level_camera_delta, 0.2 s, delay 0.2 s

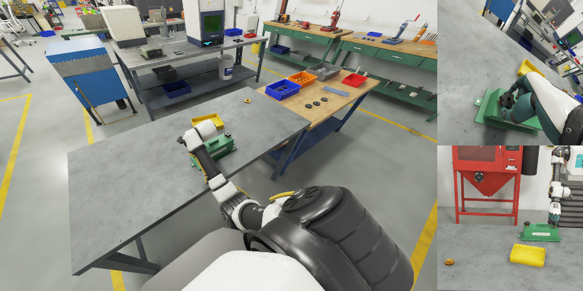R -107 586 524, 0 100 -1, -43 1 90, 23, tips 15 20 124, 15 73 125, 6 43 74, -10 40 66, -21 39 60. Base. Head -36 47. Camera 709, 0 74 68, 100 0 0

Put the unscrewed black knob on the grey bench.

R500500500500500500494t500505500i500498500m500500500r500500500l500500500 B500500500
